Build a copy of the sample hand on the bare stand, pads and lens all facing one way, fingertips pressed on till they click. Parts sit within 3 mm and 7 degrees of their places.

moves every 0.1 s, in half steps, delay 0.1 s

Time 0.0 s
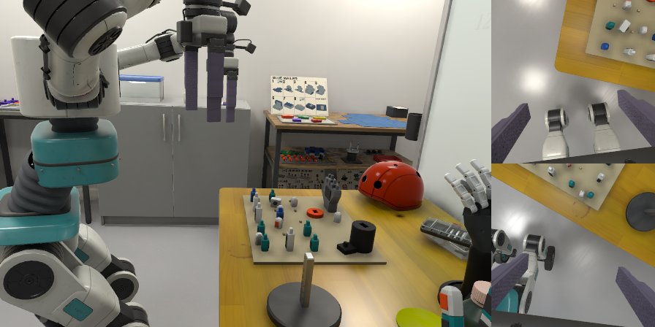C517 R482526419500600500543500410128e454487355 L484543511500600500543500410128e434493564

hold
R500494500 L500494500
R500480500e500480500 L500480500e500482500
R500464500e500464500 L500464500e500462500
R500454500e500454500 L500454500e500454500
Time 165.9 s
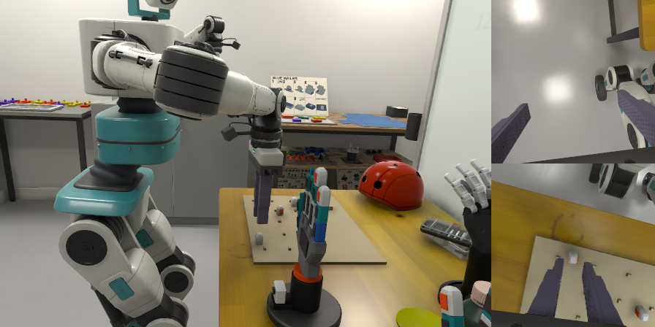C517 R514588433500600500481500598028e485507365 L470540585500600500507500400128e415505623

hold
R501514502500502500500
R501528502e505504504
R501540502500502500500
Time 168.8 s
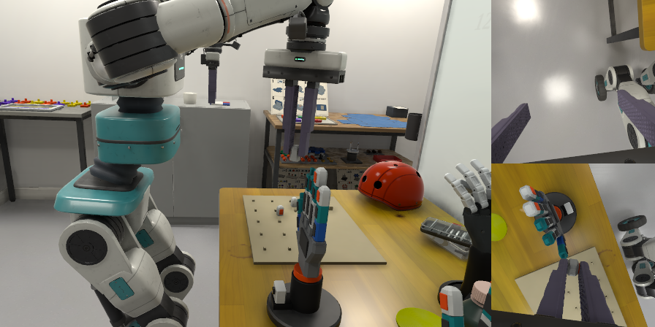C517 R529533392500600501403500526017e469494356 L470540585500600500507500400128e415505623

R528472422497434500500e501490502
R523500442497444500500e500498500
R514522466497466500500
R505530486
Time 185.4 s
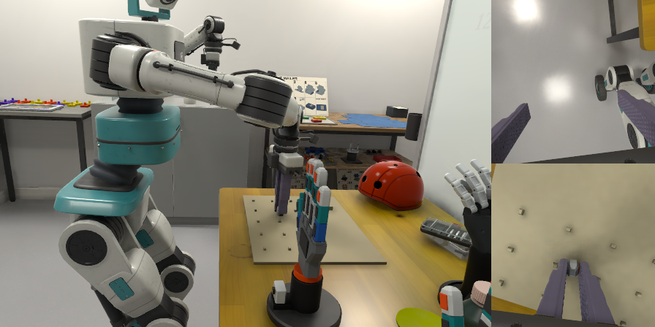C517 R531600473500600500529500404017e511516403 L470540585500600500507500400128e415505623

R502480499
R501458494499506498500
R500432477494526499500
R500414454489546499500e496448475
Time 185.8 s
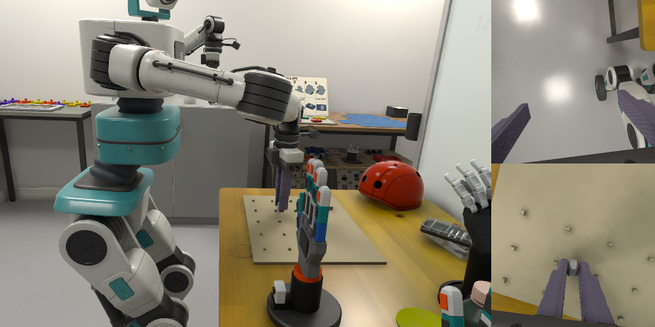C517 R531594472501600499525499403017e511511401 L470540585500600500507500400128e415505623

R500408432485558497500e490442465
R501412416484564495500e483446458
R501420406482568493500e476450450
R501424400483570491500
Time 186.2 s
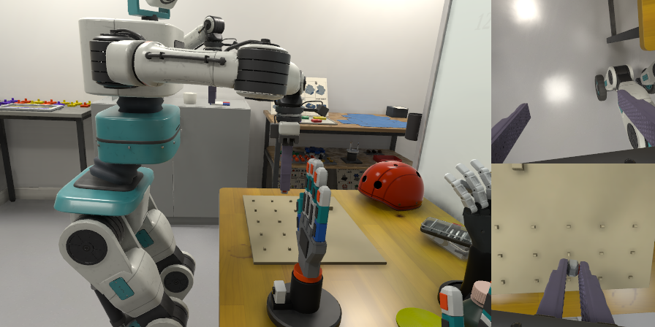C517 R531573454502599487474488404017e507500391 L470540585500600500507500400128e415505623

R500430396483570488500
R499438394483568488500
R501444393483568485500
R502448395484568482500e459460456
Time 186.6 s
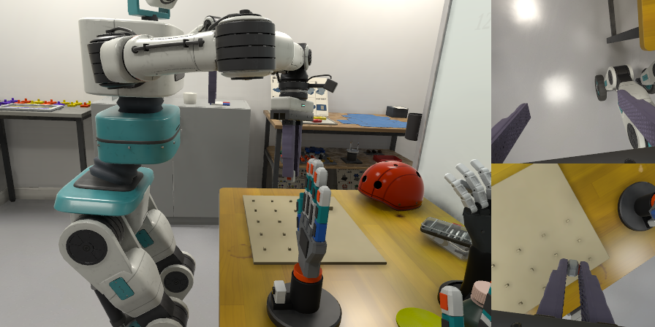C517 R531560435502597476434484427017e499493380 L470540585500600500507500400128e415505623

R502456398483568478500e455448461
R500464402484566477500e456458466
R501480410484562477500e462472471
R503494422486556478500e471480479
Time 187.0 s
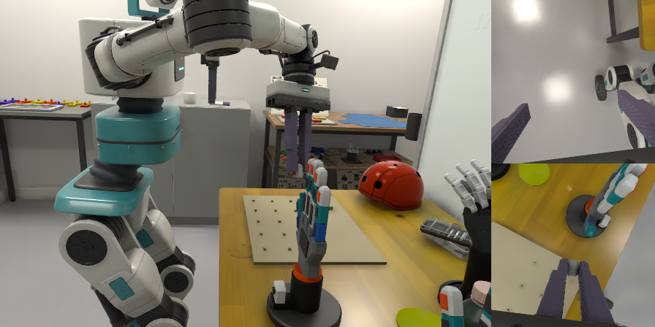C517 R531551413503593464405492470017e489484372 L470540585500600500507500400128e415505623

R501510449491536485500e483494488
R502518473495514494500
R500514490
hold
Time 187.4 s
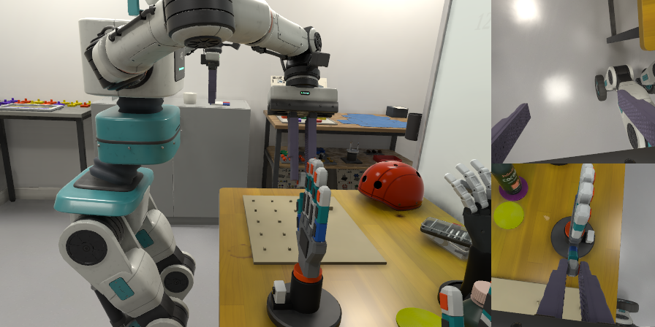C517 R531553403502591458400499493017e487484370 L470540585500600500507500400128e415505623

hold
R501500502
hold
R500504500496500498500
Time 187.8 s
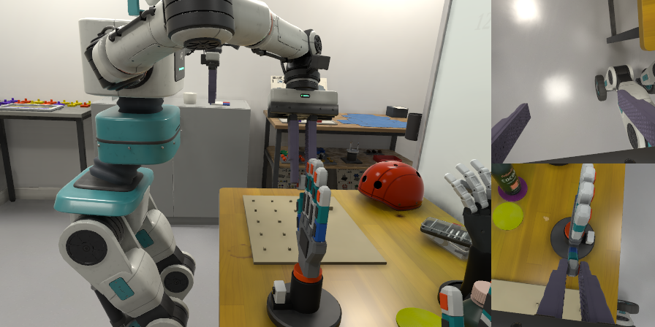C517 R531553403503591458400500492017e487484370 L470540585500600500507500400128e415505623

R500508500495500496500
R499510498496500498500
R499510496
R501510494
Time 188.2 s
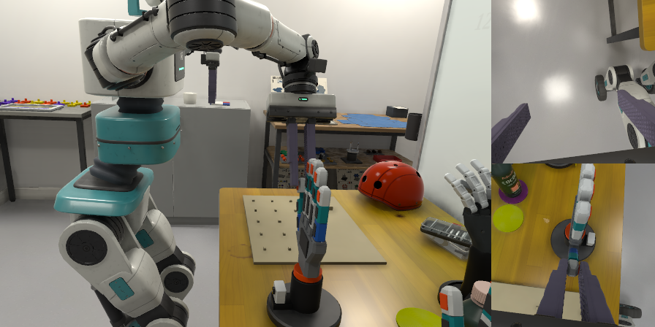C517 R531555402504589455400501492017e488484370 L470540585500600500507500400128e415505623

R501510494
R501512494
R499512493
R499514493
